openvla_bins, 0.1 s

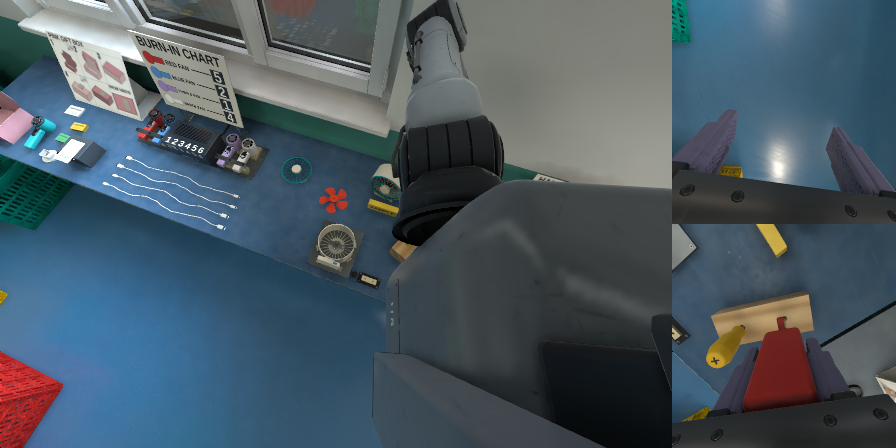R 335 -38 857, -2 35 94, 70 -67 26, 46. L -192 670 615, -13 33 94, 50 -79 35, 94. Base. Head -86 69. Camera 1014, 0 -36 -93

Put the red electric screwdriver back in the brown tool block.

128 129 130 128 128 128 99 128 128 128 128 128 128 255 128 128 128 128 128
